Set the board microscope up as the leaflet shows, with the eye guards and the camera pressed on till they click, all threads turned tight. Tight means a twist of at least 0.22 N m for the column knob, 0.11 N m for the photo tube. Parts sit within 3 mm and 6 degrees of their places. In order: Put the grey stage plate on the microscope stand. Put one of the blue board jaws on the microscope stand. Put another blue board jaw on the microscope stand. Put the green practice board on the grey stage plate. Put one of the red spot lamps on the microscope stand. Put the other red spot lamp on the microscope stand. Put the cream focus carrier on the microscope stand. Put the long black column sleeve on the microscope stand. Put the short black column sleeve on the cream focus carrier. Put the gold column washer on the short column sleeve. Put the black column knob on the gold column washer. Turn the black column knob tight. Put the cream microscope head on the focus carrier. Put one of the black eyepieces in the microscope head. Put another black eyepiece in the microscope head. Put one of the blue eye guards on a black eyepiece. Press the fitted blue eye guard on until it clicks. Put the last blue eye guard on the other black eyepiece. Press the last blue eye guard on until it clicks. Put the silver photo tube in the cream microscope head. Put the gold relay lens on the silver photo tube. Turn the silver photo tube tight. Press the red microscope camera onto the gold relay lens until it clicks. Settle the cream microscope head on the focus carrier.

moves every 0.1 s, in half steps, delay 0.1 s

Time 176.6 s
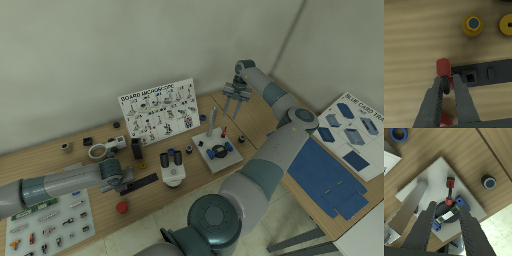C550 R560672419494599486593500463055e593611348 L434721335492598516588500547019e369636280

R468364493504516498500
R460390491502514498500
R446428490502510498500
R428458488502510498500
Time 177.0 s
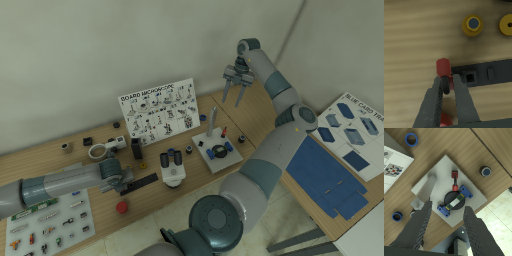C550 R554653418494599488590500455055e591609350 L434721335492598516588500547019e369636280

R402480485502512498500
R375488480504514500500e461496531
R355494478504516498500e451494537 Le504502502
R345498475504516498500
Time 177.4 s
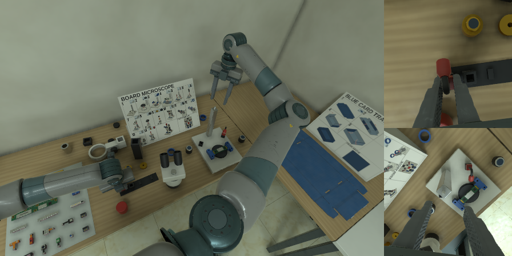C550 R535650416495599491586500449055e585609355 L434721335491598516588500547019e369636280

R341500475504518498500
R341504475504518498500
R343508477506518498500
R343514477506518498500
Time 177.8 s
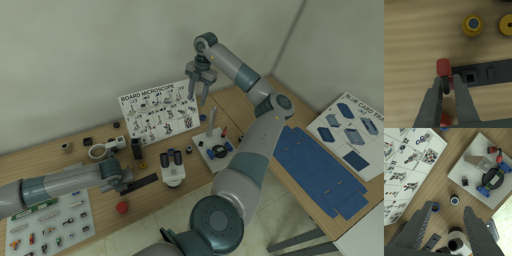C550 R508651412496600494580499440055e573609363 L434721335492598516588500547019e369636280

R345518475504518498500
R343520475504518498500
R345524475504518498500e387504543
R345528475504518498500e383504540
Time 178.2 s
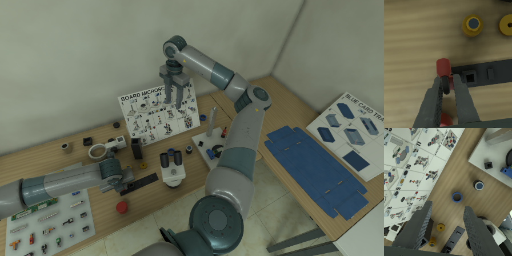C550 R485654409498600496574499433055e560610370 L434721335492598516588500547019e369636280

R347530475504518498500
R347534475506518498500
R349538477506518498500
R349542477506518498500
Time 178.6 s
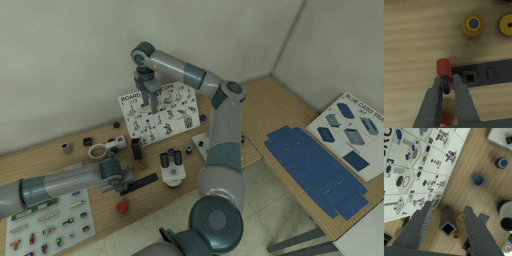C550 R459660405500600499566499425055e539610376 L434721335492598516588500547019e369636280

R353546476504518498500
R357548476504516498500
R375546480504514498500
R395546481504512498500
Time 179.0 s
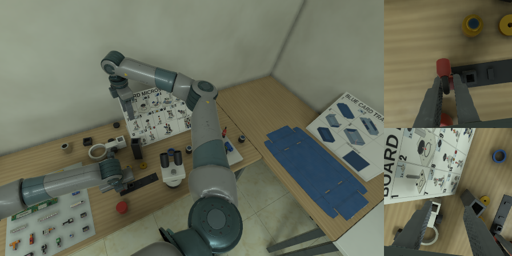C550 R434668402502600501558499419055e516613378 L434721335492598516588500547019e369636280

R422564486504512498500
R440590488504514498500
R458620493504514498500
R472636493504512498500
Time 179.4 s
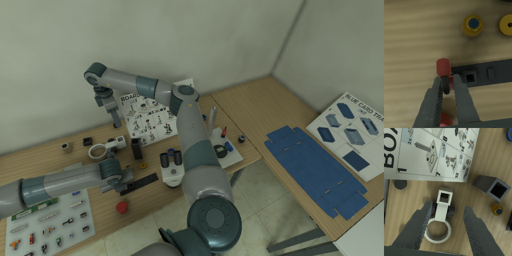C550 R420681400504600502551500414055e501618377 L434721335492598516588500547019e370636280

R484632494502508498500
R492614496
R498586496502502500500
R500558496
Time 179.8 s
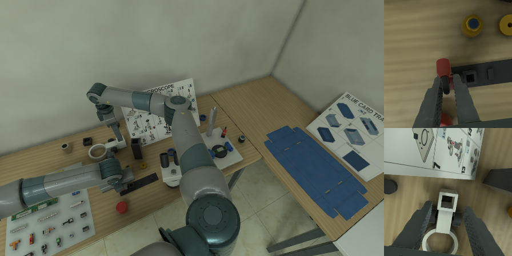C550 R417703400506600502547499412055e495629374 L434721335492598516588500547019e370636280

R500532496
R500512498
hold
hold
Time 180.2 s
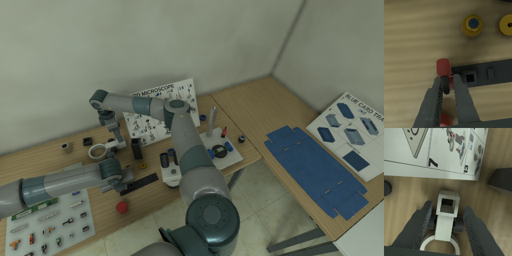C550 R417709400506600503547500412055e495633373 L434721335492598516588500547019e370636280

hold
R502516498
R502536498500502500500
R502560498
R500570498
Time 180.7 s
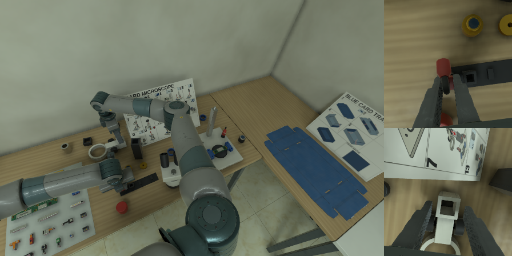C550 R417713400506600503547500412055e495634373 L434721335492598516588500547019e370636280

R500562496
R500546496
R500524498
hold
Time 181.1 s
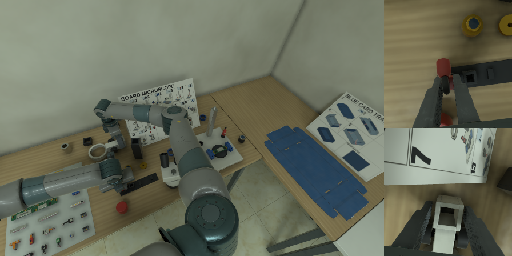C550 R417723400506600503546500411055e493640371 L434721335492598516588500547019e370636280

hold
hold
R500496496500500500460
R500496496500500500460
R500496496500500500460
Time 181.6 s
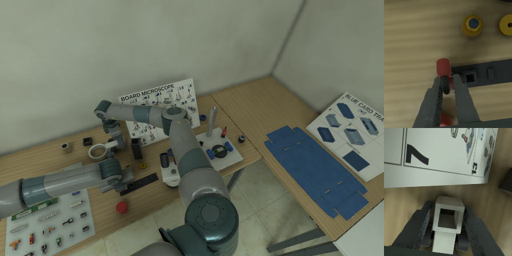C550 R417724400506600503546500411055e493641371 L434721335492598516588500547019e370636280

R500496498500500500490
R500496498500500500490
R500496498500500500490
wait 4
R500480496 L500480498
R500460496 L498460496500502500500
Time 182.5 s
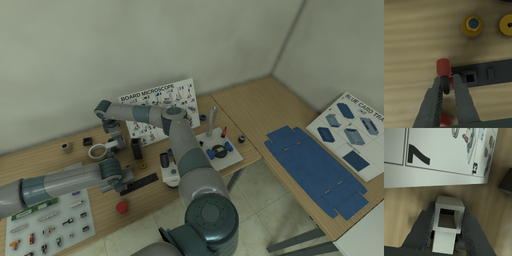C550 R417724400506600503547500411041e493641371 L434721335492598516588500547019e370636280

R500428496 L496440494500506500500
R500404494 L490432488500514500500
R502382492 L479428481500536500500
R504374490 L469428473500560500500
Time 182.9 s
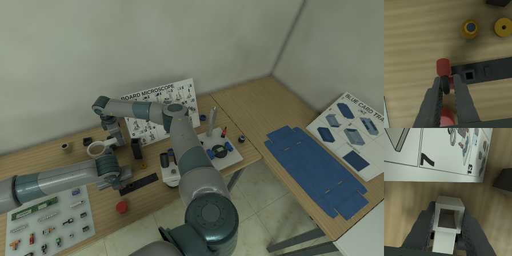C550 R417715400506600503546500411041e494636373 L433713334492598516590500544019e367631280

R508370486500500502500 L461430467500578500500e431436456
R511370482 L457434463500586500500
R517372475 L457436461500588500500
R525374469 L455436461500590500500
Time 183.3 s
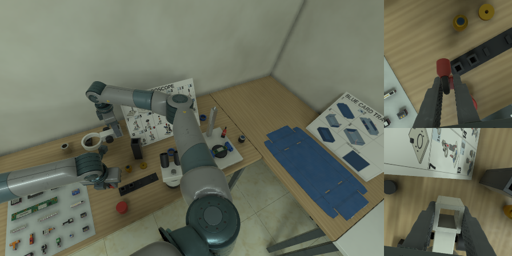C550 R418695398506600504547500412040e497626375 L427701330499598518600500506019e357621273

R533380459e532446509 L455436459500590500500
R539388453e534446509 L453438459500590500500
R541404451e536456507 L451442455500588500500
R539422451e532454507 L449446456500588500500
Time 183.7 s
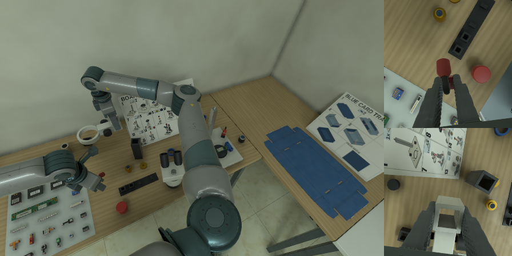C550 R423675393506600504547501412040e503617377 L419691324508598516589500454019e346612263

R531444459 L445448454500582500500
R525462465 L445456454500572500500
R517480475 L451468459500548502500
Re506482500 L461480469500526502500
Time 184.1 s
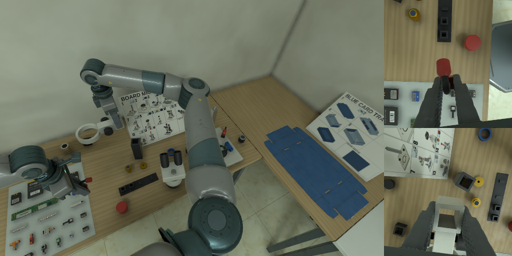C550 R429665386506600504547500412041e509610378 L410682316515598511557500418019e338607252

L477490481
L490496488
hold
R500494498498500502500 L500498496
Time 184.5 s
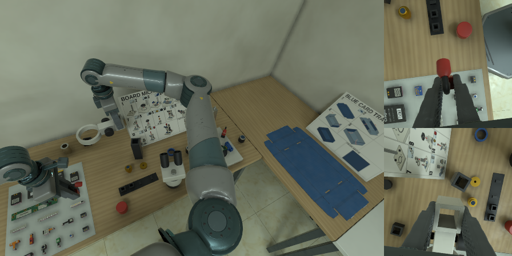C550 R430664385506600503547500411041e510608378 L405680313516598509548500412019e335605247

hold
hold
hold
hold
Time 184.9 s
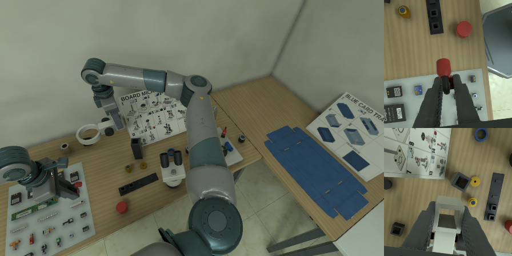C550 R430664385506600503547500411041e510608378 L405680313515598509548500412019e335605247

hold
R500494494
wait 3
B500499500
B502494496
B504485489
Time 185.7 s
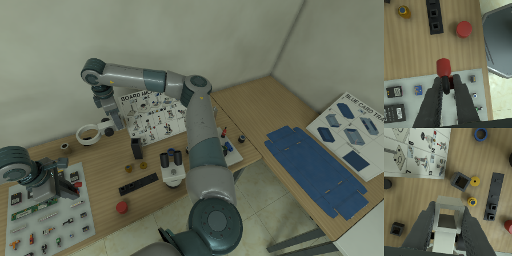C550 R430664385506600503547500411041e511608379 L405680313515598509548500412019e335605248

R504496502498500504500 B507475482
B509464475
B512455469
B513447463
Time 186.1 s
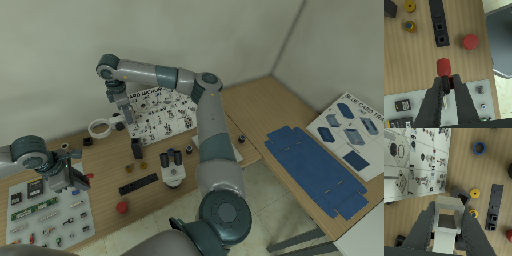C550 R443664395506600503542500409041e524608385 L415680324516598508543501410019e342606262

B514442459
B515437455
B516435453
B516434453
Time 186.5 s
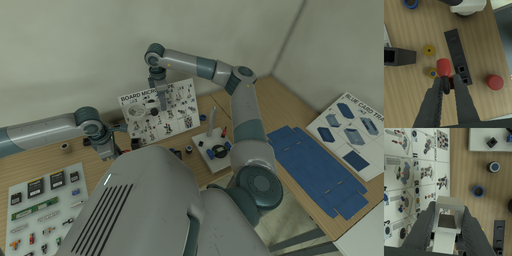C550 R481664419506600502531500405041e559608399 L443680352517598506532500405019e364605299

B515435454
B515437456
B514442458
B513449463
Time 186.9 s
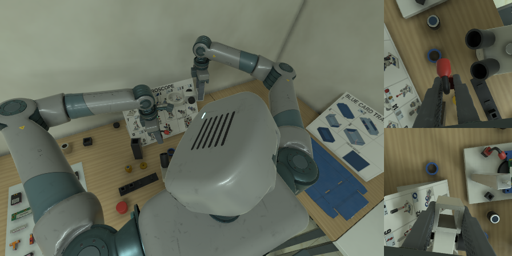C550 R532664443506600500516500401041e610608411 L485680383517598503517500402019e400605346

B511457469
B509465475
B507475482
B504486490
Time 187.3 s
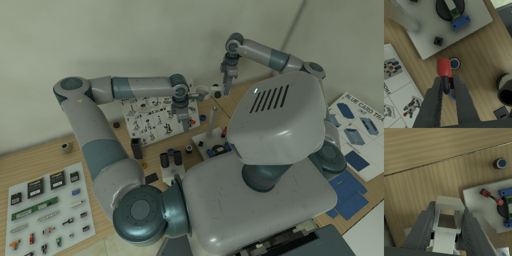C550 R562664453506600500507500400041e634608414 L510680397517598502509500400019e420605365

hold
L494498494500500498500
hold
hold
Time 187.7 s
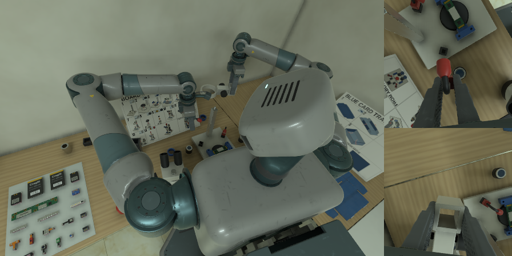C550 R565664453506600500506500400041e636608414 L512680398518598502508500400019e421605366

hold
hold
hold
L498496496
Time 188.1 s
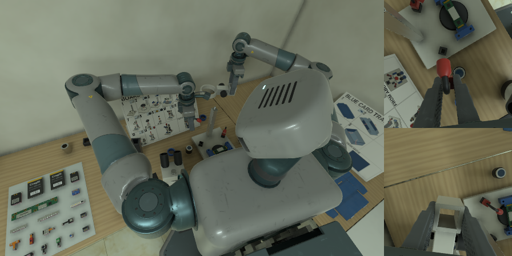C550 R565664454506600500506500400041e636608414 L512680398518598501508500400019e421606367

hold
hold
R498494496
L500498498
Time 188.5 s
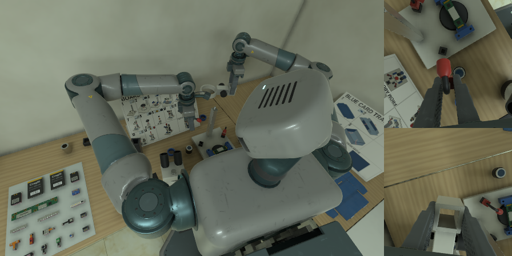C550 R565664454506600500506500400041e636608414 L512680398518598501508500400019e421606366

R500494496
L506498498500502500500
L514498500500504500500
L530516505500514500500
L546542511500524500500
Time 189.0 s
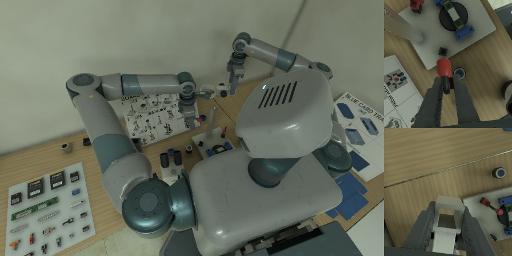C550 R565664453506600500506500400041e636608414 L513680398518598501507500400019e422606367

L560578514502538500500
L569606516502548500500
R498494498 L558614510502548500500e567576534
L540608507502540500500e553570522
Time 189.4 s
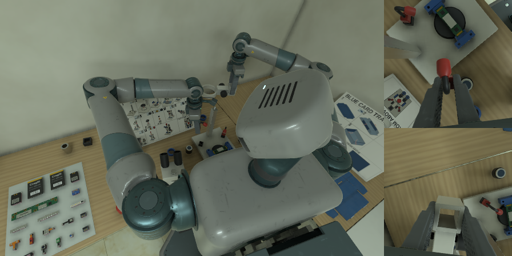C550 R565664453506600500506500400041e636608414 L522691401517598497487499401019e432614373

L520586501502526500500e528554509
L506564498
L502536498
L500516498502502500500
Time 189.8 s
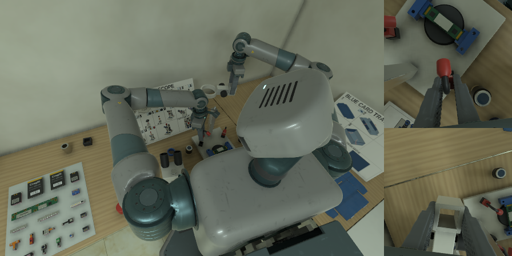C550 R565664454506600500506500400041e636608414 L528707402517598494469500405019e439624376

L500504498
hold
hold
hold
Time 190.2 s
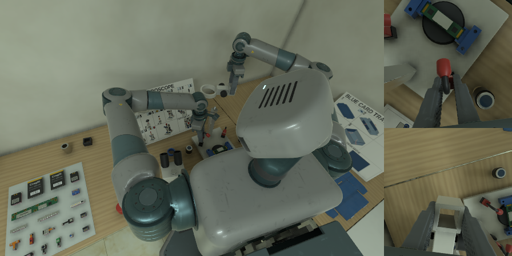C550 R565664454506600500506500400041e636608414 L528710402516599495468500405019e439625376

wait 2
L500498496
L500498494
L498498494498498498500
hold
L498502496
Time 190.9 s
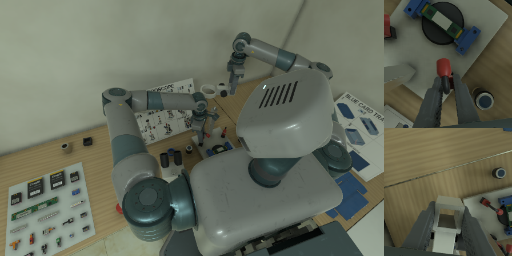C550 R565664454506600500506500400041e636608414 L528710402517598494469500405019e439625376

L500506496500500500500
L500510496
L500510498
L500512498
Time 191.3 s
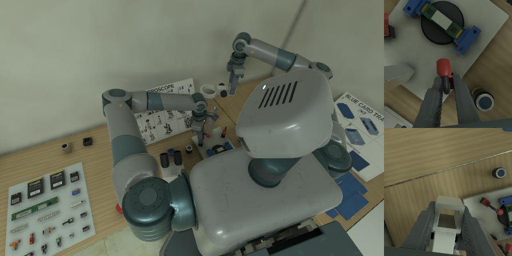C550 R565664454506600500506500400041e636608414 L528711401517598494469499405019e439626376

L498512498
L498512496
L498510496
L500510496
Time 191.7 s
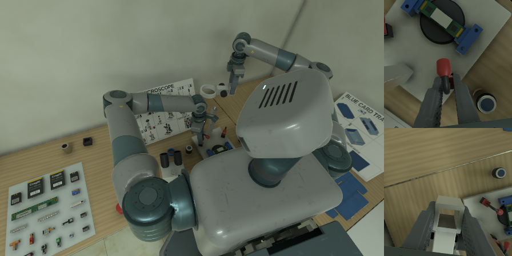C550 R565664454506600500506500400041e636608414 L528714402517598494469500405019e439628376

L500510498
L500508498
hold
hold
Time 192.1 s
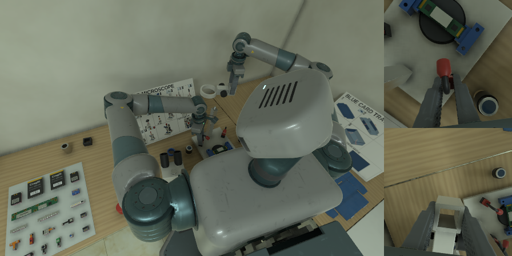C550 R565664454506600500506500400041e636608414 L528716402517598494469500405019e439629376

L498498496
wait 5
L498498496
hold
hold
L498498496500500500513
hold
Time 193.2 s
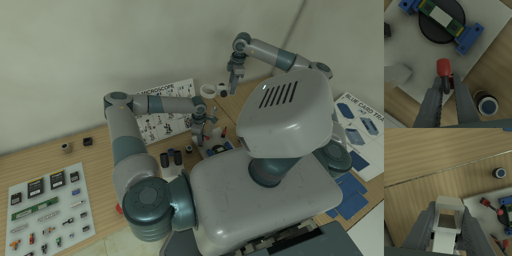C550 R565664454506600500506500400041e636608414 L528716401517598494469500405032e439629375

hold
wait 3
L498478498
L498456498
L498426498
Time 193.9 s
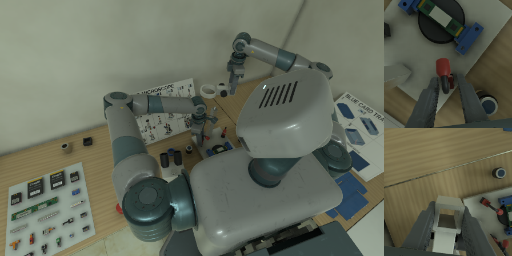C550 R565664454506600500506500400041e636608414 L528715401517598494469500405032e439629375

L500408496e492440504
L496410496
L488426494
L464446487500498502500
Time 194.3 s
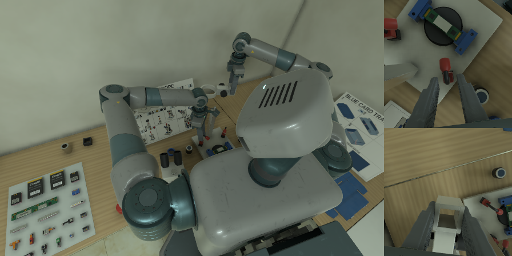C550 R565664454506600500506500400041e636608414 L527702402517598495469500405032e438620376

L433458482500494502500
L397466473502486506500
L369468468502480508523
L351470464502476510500e390468423
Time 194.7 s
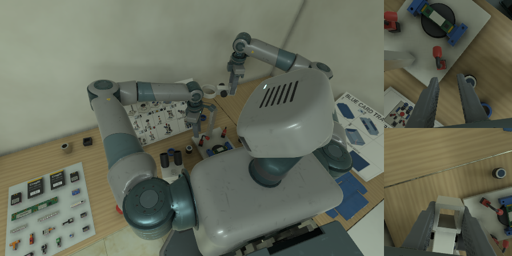C550 R565664454506600500506500400041e636608414 L518694399516599495472500404032e429615372

Re498498500 L345472463502474510500e389468413
L343476463500474510500e397470407
L343478461500474510500e401476399
L341478461500474512500e409476395
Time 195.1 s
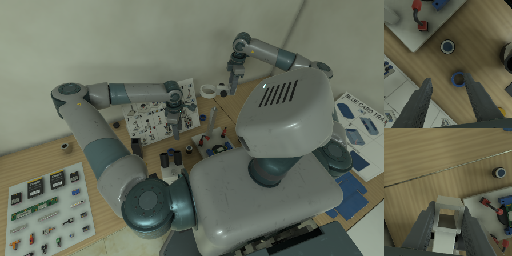C550 R565664453506600500506500400041e636608414 L493689394511599499487501401055e410609357

L341478459500474512500
L343482461498474512500
L347484463498476510500
L365492466498482510500
